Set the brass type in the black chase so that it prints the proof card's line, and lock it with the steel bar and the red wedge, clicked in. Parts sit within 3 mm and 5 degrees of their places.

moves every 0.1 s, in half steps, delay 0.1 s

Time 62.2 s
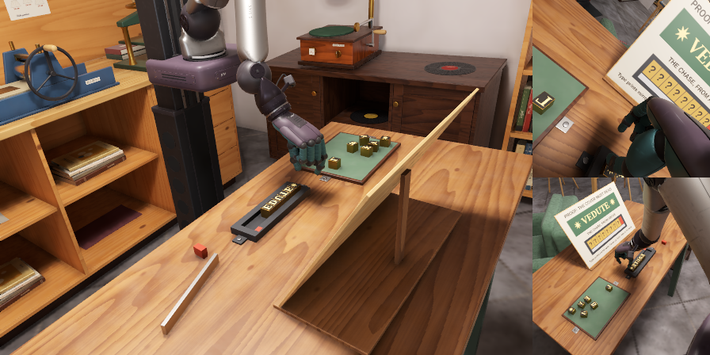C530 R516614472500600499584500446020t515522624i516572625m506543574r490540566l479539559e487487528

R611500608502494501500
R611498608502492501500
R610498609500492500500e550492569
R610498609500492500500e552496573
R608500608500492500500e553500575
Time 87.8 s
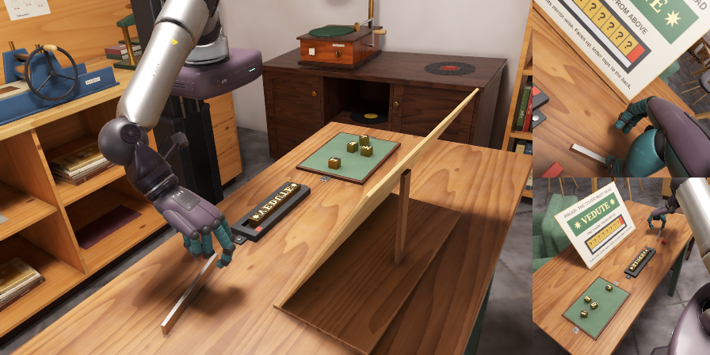C530 R457616393500600501591500459034t515521625i523570625m506571625r490541565l479539559e455524475

R464502470t500508500i500495500m500495500
Rt500504500i500497500m500496500
R493498496498498499500t500500499m500499500
Rt501505499i500496499m500496499l500500499
Rt500499500i501500500m500499500l500500501
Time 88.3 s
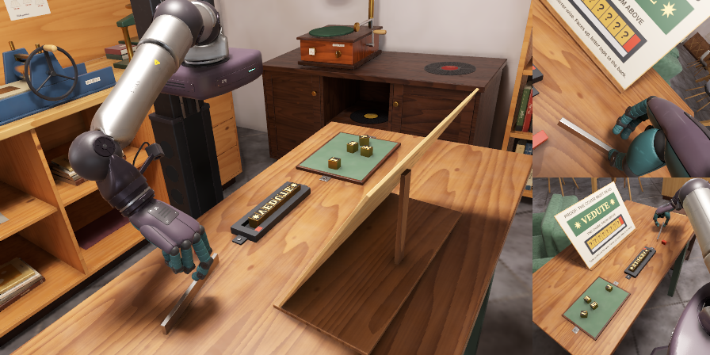C530 R453616388500600500593500463017t515530624i523562625m506563625r490541565l479539559e449531473

R501498503t500504499i500498499m500498499l500500499
R501500503t500500501i500502500m500501500l500500501
R501510503
R499522502
R497534501
R497540501
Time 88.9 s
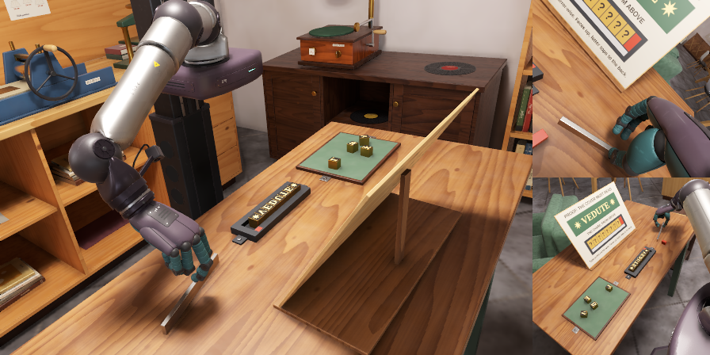C530 R453618388500600500593500463019t515530625i524564625m506563625r490541566l479539560e448534473

R497538501
R499534502
R499522502
hold
hold
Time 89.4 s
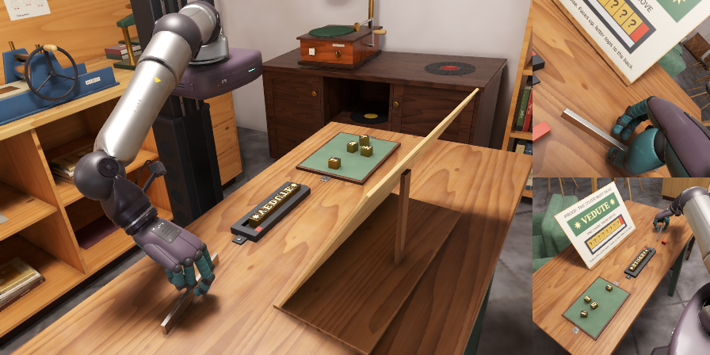C530 R452625388500600500593500463019t515530625i524564625m506564625r490541566l479539560e447539473

Rt500507499i500497500m500496500
hold
Ri500496500m500496500
Rt500504500i500496500m500496500
Rt500498500i500496500m500496500
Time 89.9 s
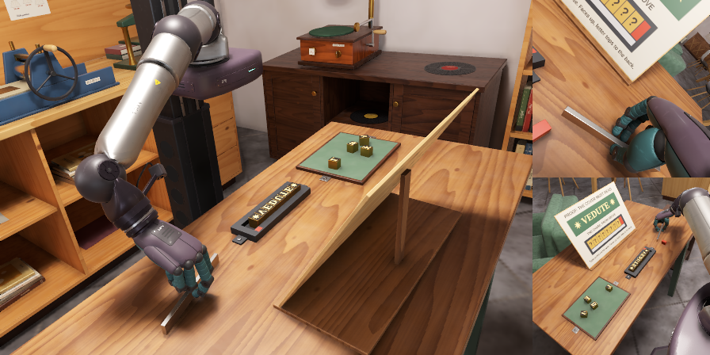C530 R452626388500600500593500463008t515536624i524560625m506559625r490541566l479539560e447539473

Ri500496500m500496500
Ri500496500m500501500
Ri500496500
hold
Rt500504499i499499499m500497499l500500499
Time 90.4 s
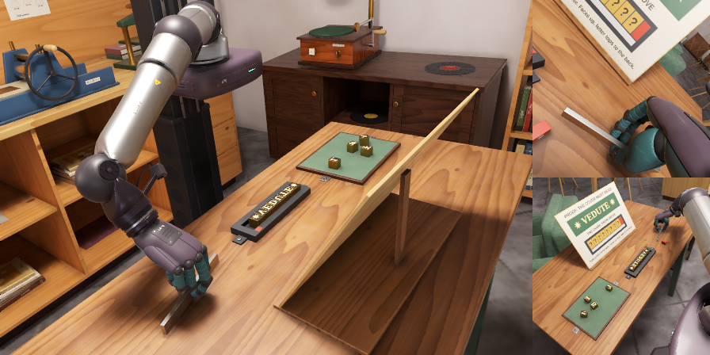C530 R452626388500600500593500463008t515533624i524555626m506558625r490541566l479539560e447539473

Rt501508498i499498499m500495499r500500497l500500497
Rl501500497
Rt500505499m500497499r500500497
Ri499496499r500500497l501501497
hold
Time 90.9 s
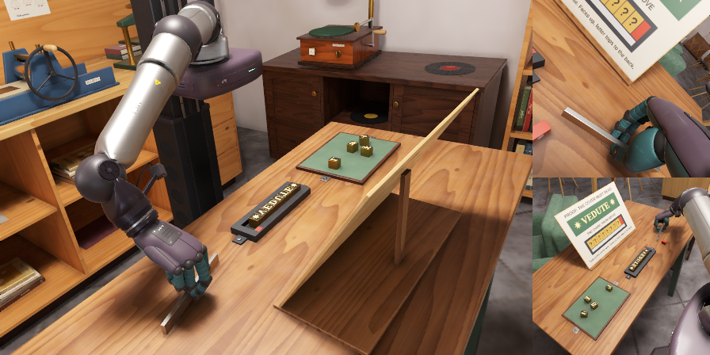C530 R452626388500600500593500463005t515536624i523556625m506556625r490541562l479539557e447539473

Rr500500497l500500498
Rl500500498
hold
Rr499501498
R499494502l500501499
R499476502
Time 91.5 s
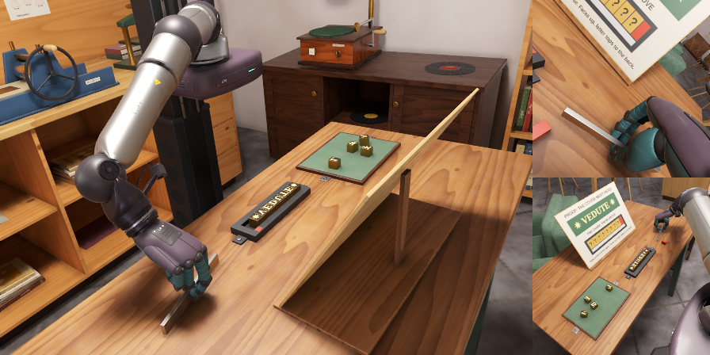C530 R452626388500600500593500463005t515535624i523555626m506555625r490541558l479540553e447539473

R502454505
R511430522500502500500t500507498m500496498r500501500
R523420546500506500500e545384521
R541434580500510500500
R558458609500512500500
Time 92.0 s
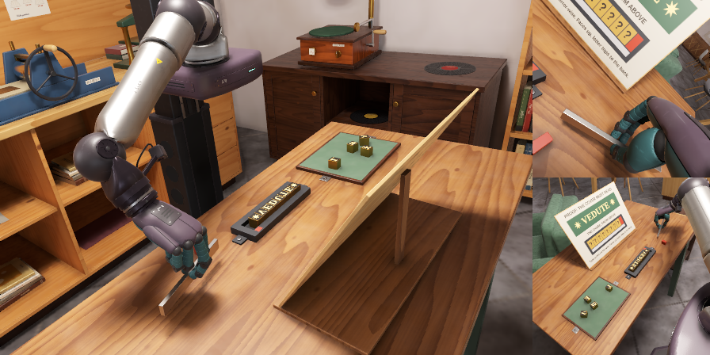C530 R456614395500600500591500460004t515535624i523555625m507555625r490542558l478541553e453523475

R567484630500514500500
R572496639500514500500
R570502643502514501500
R572504644502516501500
R572504644502516501500e538416565
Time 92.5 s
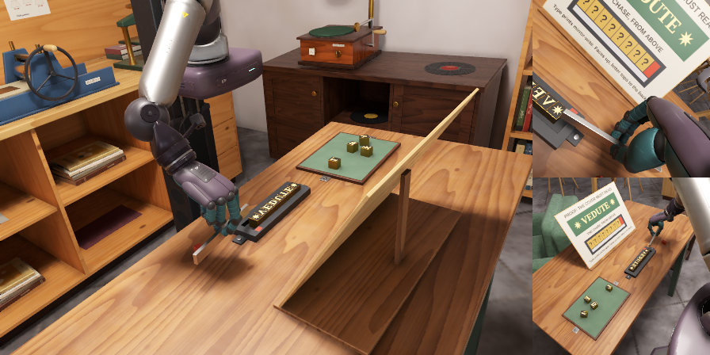C530 R469614418500600499588499452004t515535624i523555625m507555625r490542558l478541553e467500487

R570504643502516501500
R568504637502514501500
R564504628502512501500
R552504608502510501500
R541502585500508500500
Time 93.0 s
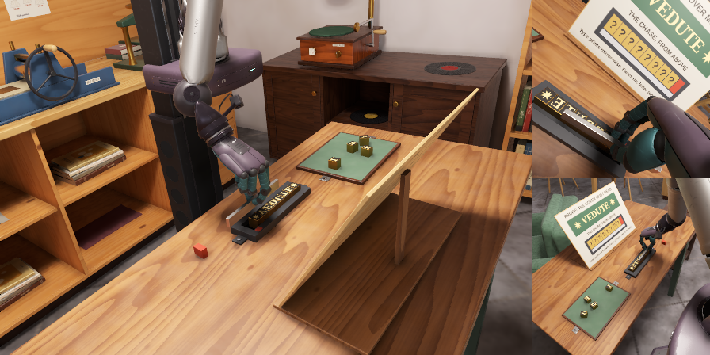C530 R483615446500600500582500443004t515535624i523555625m507555625r490542558l478541553e472488499

R524500553500506500500
R512498529
hold
R500498504
hold
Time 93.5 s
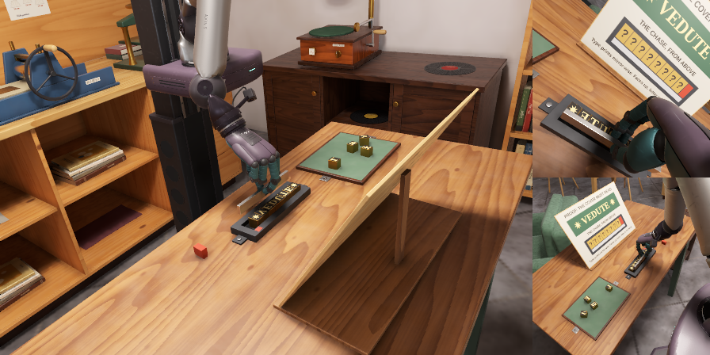C530 R485615450500600500581500441004t515535624i523555625m507555625r490542558l478541553e474485501

hold
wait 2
R501496503489502503500
R503498506480502508500
R504504509477502510500
R503512508479502509500
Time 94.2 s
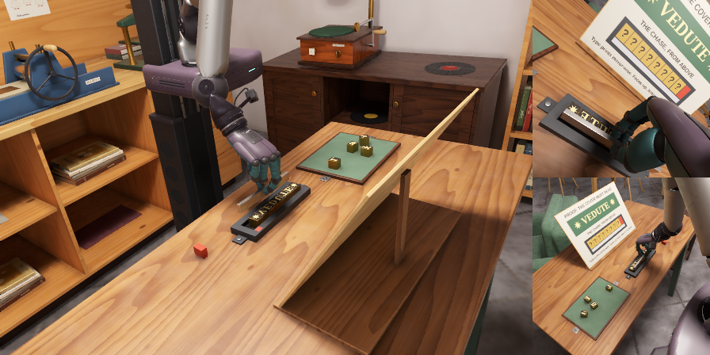C530 R485615451497600492580498440004t515535624i523555625m507555625r490542558l478541553e476485503

R503512504486504506500
R503510499492506503500
R504504497497506501500
R504502497
R503504499
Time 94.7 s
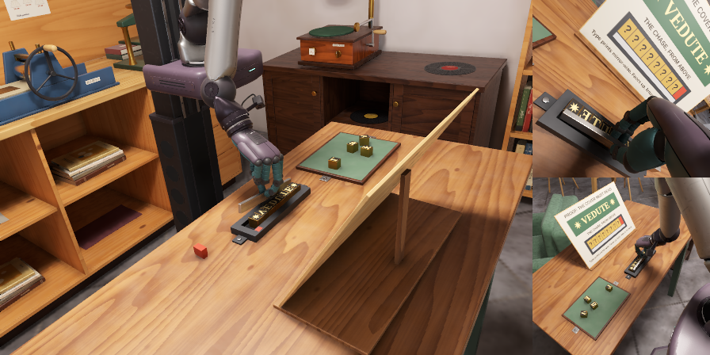C530 R486618450494599487579496438004t515535624i523555625m507555625r490542558l478541553e480486503

R500506500
R499510502
R499510502
R500508504
R503502506
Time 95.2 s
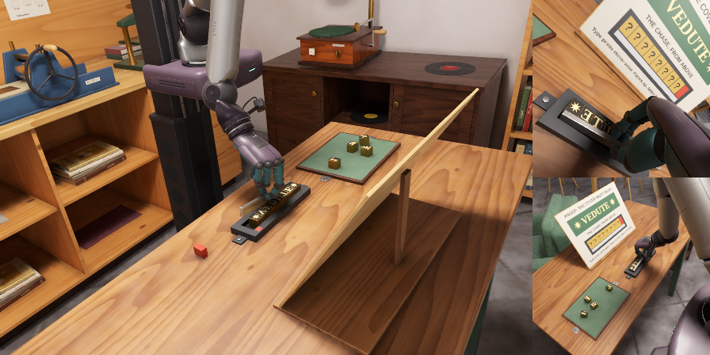C530 R486620450494599487578497438004t515535624i523555625m507555625r490542558l478541553e481488502

R504498509
Rt502507498i500497499m499496499
R502498505502498496500
R499500502505496494500
R499500502507496495500
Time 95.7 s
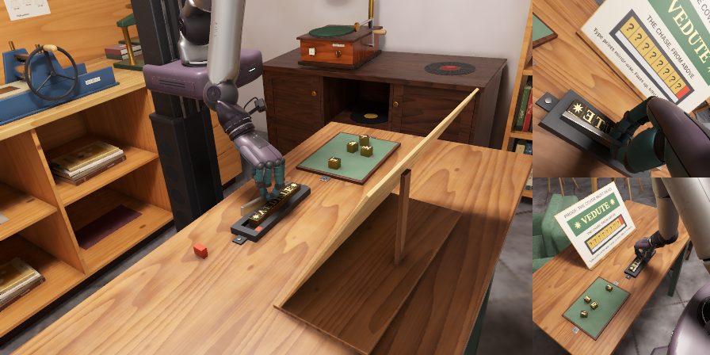C530 R487620451495599487579496439004t514535624i524554625m506555625r490542558l478541553e480488502

hold
hold
hold
hold
R501500503t502505499i500498499m500497499
Rt501502500i500499500m500499500
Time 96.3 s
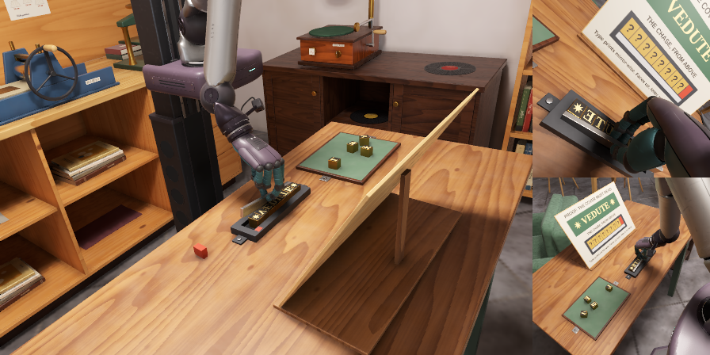C530 R487620451497599490579497439004t515535624i524554625m506555625r490542558l478541553e479488501

Rt500499500i500501500m500501500
Rt500497500i500503500m500503500
Rt500494500i500510500m500509500r500498503l500499502
Rm500508500r500497504l501498503
Rr500499506l500499505
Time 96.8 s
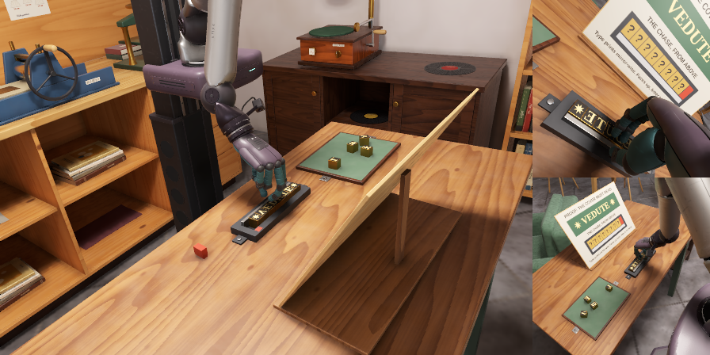C530 R487620451497599490579497439016t515531624i524562625m506562625r490540560l478540554e479488501

hold
Rr500501503l500500503
Rr500500502
R499498502
Rr500500501
hold
Rl501500501
hold
R499496502
R499484502
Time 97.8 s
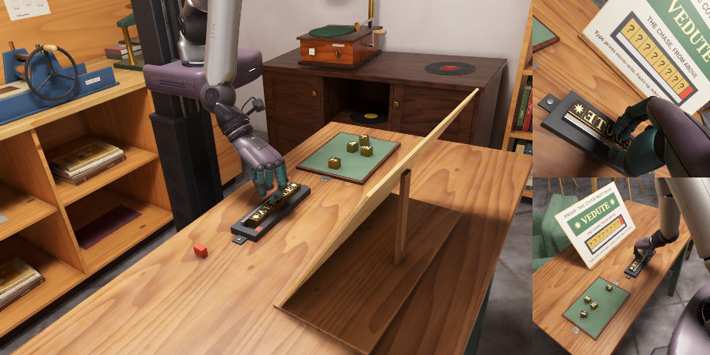C530 R487620451497599490579497439019t515530624i524564625m506564625r490540566l479539560e479488501

R499470502501500503500
R499458502503500504500
R499458502504500505500
R499468502
hold
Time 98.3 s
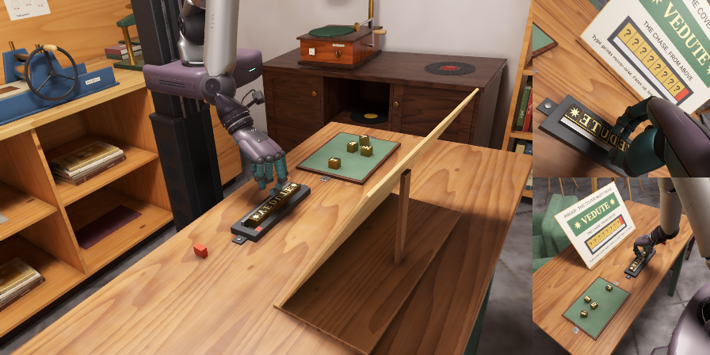C530 R487614451495599491580499439019t515530624i524564625m506564625r490540566l479539560e476483505

hold
hold
hold
hold
Rt500495501i500506502m500497498
Rt500483503i498520503m499485486
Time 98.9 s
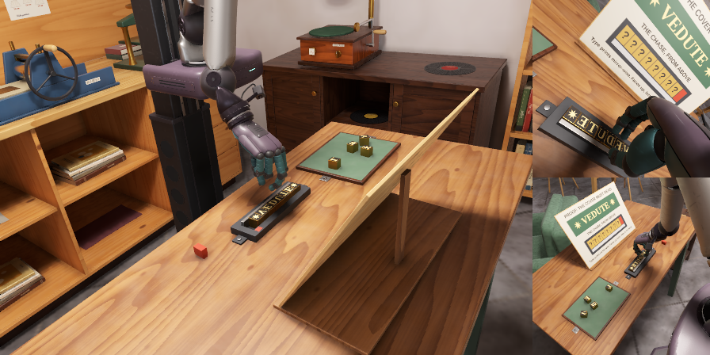C530 R487613451494600492580500439020t515529625i524566626m506563625r490540566l479539560e476482506

Rt500471501i495531500m499482469
Rt500468498i495530497m500486459
Rt500475496i494521496m501495467
Ri496510497m501500484
Rm501500494
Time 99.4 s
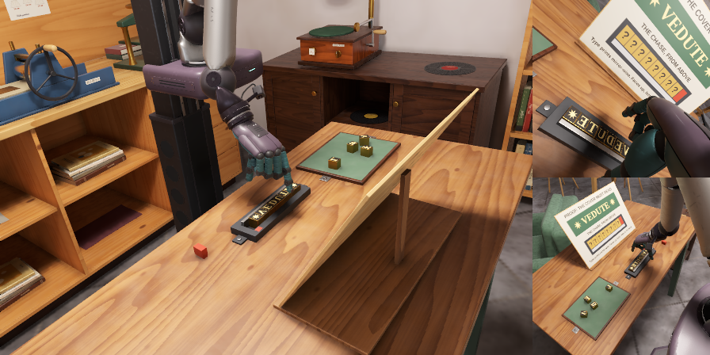C530 R487613451494600492580500439069t515490623i516604624m506544576r490540566l479539560e476482506

hold
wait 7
R484500487t500514502i499490501
R470502471503502499500t500517502i499488501
R446504447504502497500t500514501
R431506430505502496500t500510499i500497498
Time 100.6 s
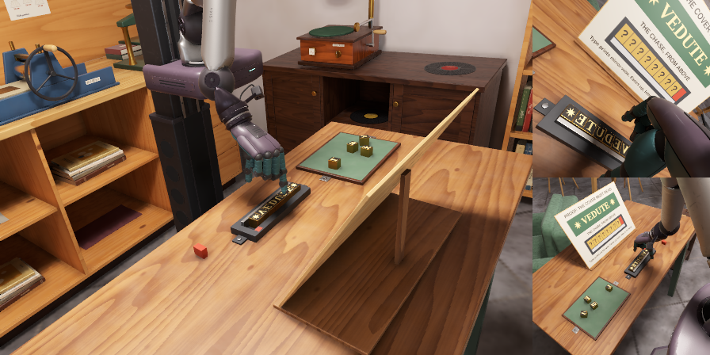C530 R485613449494600493579500439050t515502625i515591627m506543575r490540566l479539560e474483503

R416508415505502496500t500510500i500494499
R406508408505504496500t500512500i500491500
R402508403506504497500t500511500i500489500
R400508402507504495500t500509500i500489500
R405508405t500499500i500499500
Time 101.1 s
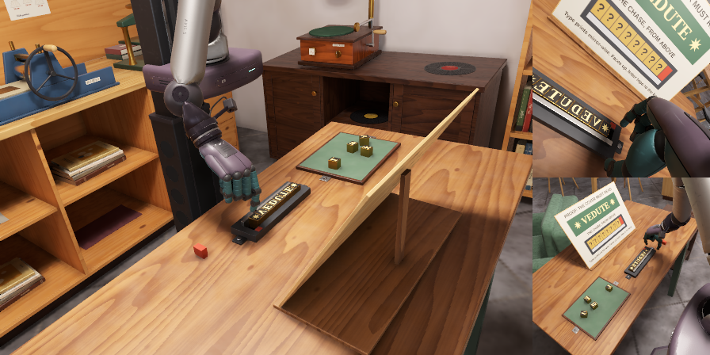C530 R467615430497600497578500437025t515520625i515577626m506543575r490540566l479539560e465492492

R412506413505504496500t501504499i501494499m500500498r500500498l500500498
R428506431505502496500t500500499i500497500m500500499r500499500l500500499
R444504448t500504499i500493499m500500499r500500499
R465502468t500501500i500498500m500500501r500500501l500500501
Rt500503500i500497500m499500500
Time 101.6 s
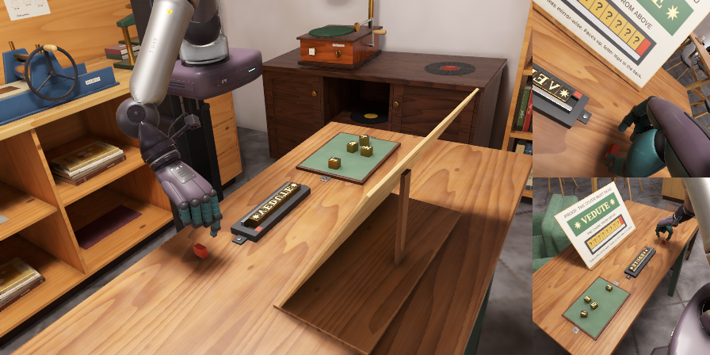C530 R454616417500600500577500437020t515522624i515571625m506543573r490540565l479539559e458502484

Rt500500501i500500501m500500501
Rt500502500i500496500m500501500
R499498502t500499500i500501500m500500501
Ri500501500
R499500502500502500500
R502514501500506500500
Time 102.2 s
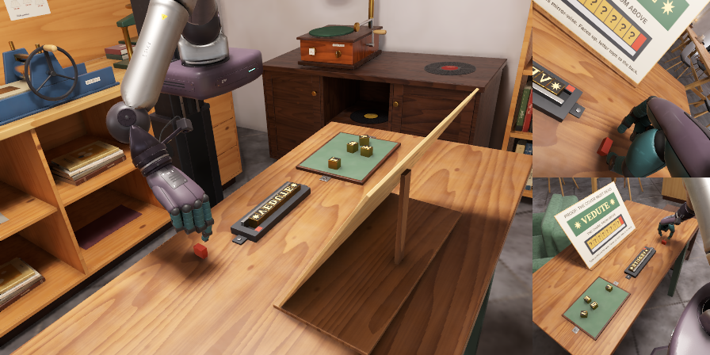C530 R452616415500600500577500436019t515523624i515571626m506543574r490540566l479539559e458502484

R502530501500510500500
R504544502500510500500
R501546503t500504501i500494500
R501536503498504499500
R498522504t500505500i500494500
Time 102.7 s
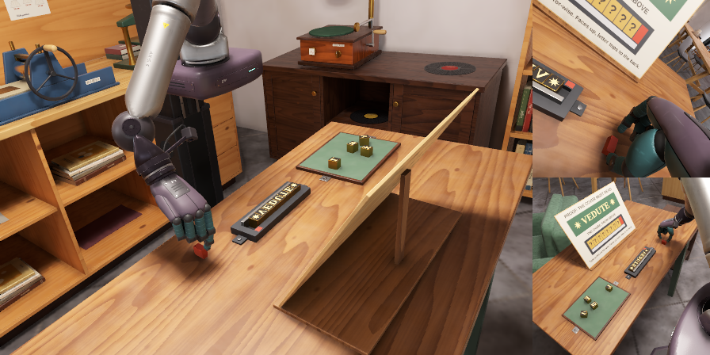C530 R452623415500600501574500433016t515524625i515568626m506543574r490540566l479539559e458506482

R498510504t500506500i500494500
Rt499506500i500494500
Rt500504499i500495499
Rt501510497i502489496m500500498r500500498l500500498
Rt502516495i503483494m500500497r500500497
